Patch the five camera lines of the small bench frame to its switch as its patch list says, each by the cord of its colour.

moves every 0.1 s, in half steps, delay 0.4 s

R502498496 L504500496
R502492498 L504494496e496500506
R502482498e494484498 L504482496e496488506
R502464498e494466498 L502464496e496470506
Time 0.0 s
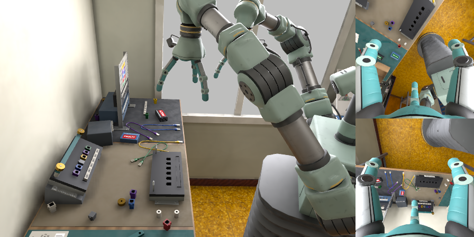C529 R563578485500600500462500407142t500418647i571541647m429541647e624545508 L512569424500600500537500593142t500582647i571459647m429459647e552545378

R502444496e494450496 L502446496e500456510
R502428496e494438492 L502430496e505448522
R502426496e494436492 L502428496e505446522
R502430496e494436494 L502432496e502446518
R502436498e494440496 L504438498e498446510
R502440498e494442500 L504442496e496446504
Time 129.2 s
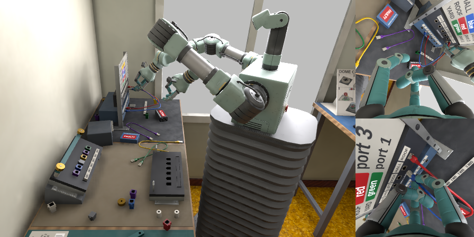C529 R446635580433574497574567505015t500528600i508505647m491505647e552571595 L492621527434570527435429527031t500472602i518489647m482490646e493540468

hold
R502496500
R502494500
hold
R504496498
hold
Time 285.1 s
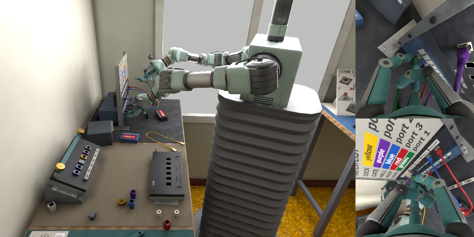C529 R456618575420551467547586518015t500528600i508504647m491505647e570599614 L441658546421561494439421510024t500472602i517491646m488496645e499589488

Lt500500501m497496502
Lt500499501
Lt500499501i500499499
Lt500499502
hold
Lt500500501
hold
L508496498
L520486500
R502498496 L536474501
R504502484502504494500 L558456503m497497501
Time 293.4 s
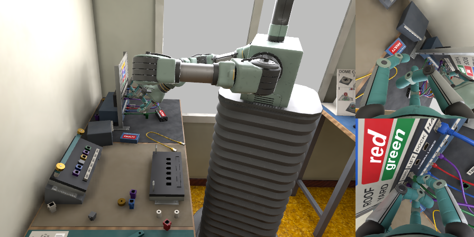C529 R441634554435576498576565499019t500527600i508510647m491510647e541598588 L463628508431571514431429515031t500471602i518489646m482490647e481562438

R484494500500490502500
hold
hold
hold
hold
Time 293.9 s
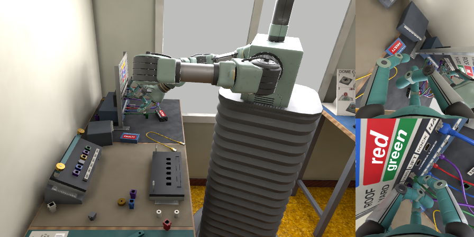C529 R440634554435576497576565500021t500527600i508512647m491512647e540598588 L463628508431571514431429515031t500471602i518489646m482490647e481562438

hold
R502498498
R508500500
R510500500
hold
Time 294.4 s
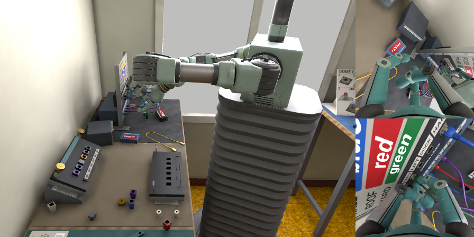C529 R439634554435576495576565502021t500527600i508511647m491512647e540597588 L463628508431571514431429515031t500471602i518489646m482490647e481562438

hold
hold
hold
Ri507504499m493504499
hold
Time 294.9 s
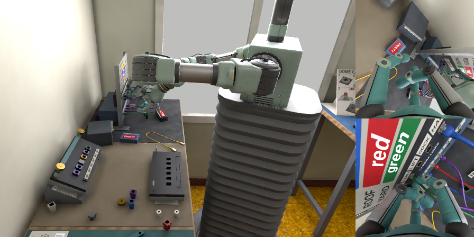C529 R440634554435576495576565502018t500527600i508509647m491509647e541598589 L462628507431571514431429515031t500472602i518489646m482490647e481562437

Ri506505499m494505499
Rt500501501i509505501m492505501
Ri505501501m496501501
Rt500501502i503499501m498499501
Ri500497501
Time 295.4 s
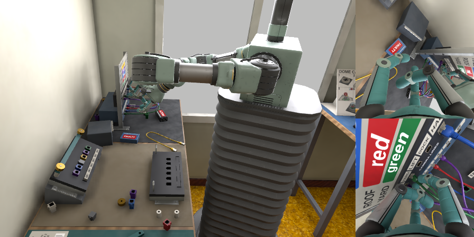C529 R440634554434575495575566502024t500527600i512511646m486510646e541598589 L463628507431571514431429515031t500471602i518489646m482490647e481561437

Ri500498500
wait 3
Re496508494 L504496500e500504500
R502496500e494514496 Le500506498
Re492518496 Le500510498
Re490520500 L502496500e502512496
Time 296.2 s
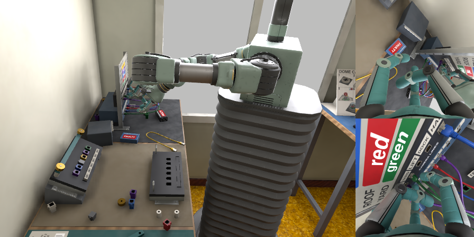C529 R440634554435575495575566502031t500529602i518511647m482511647e541598589 L463628507431571514431429515031t500471602i518489646m482490647e481561438

Re488522500 Le502512494
Rm499500500e488522502 Le504514494
Re488524500 Le504514494
Re488520500 Le504514494
Re490518498 L504496500e504514496
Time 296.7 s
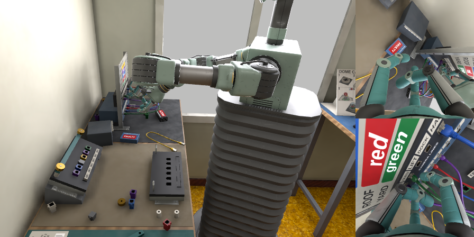C529 R440634554435575495575566502030t500529602i518511647m483511646e541600589 L463628508431571514431429515031t500471602i518489646m482490647e482562437

R504498498 L504498500
hold
hold
hold
hold
